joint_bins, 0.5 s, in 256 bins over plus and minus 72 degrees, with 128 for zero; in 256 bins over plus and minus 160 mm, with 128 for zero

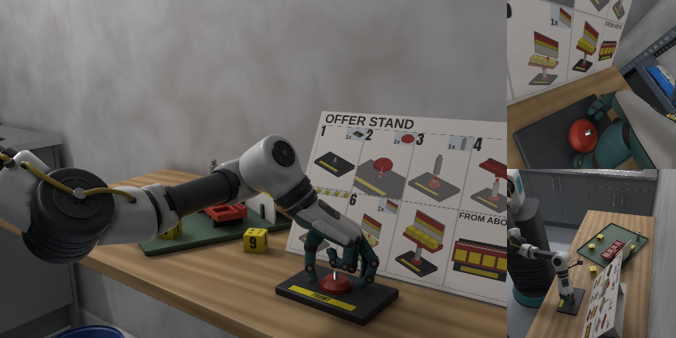R joints 20 46 66 11 -73 63, 423 -682 36, -1 0 -100, 25 -97 0, 65, tips 15 7 124, 24 87 125, 6 86 125, -10 40 65, -21 39 59. Torso joints 389. Base. Camera -340 -914 424, 87 43 -25, 43 -90 -4

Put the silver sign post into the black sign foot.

114 143 165 151 120 117 170 128 128 128 128 128 128 128 128 128 128 128 129 128 128 128 128 128 128 128
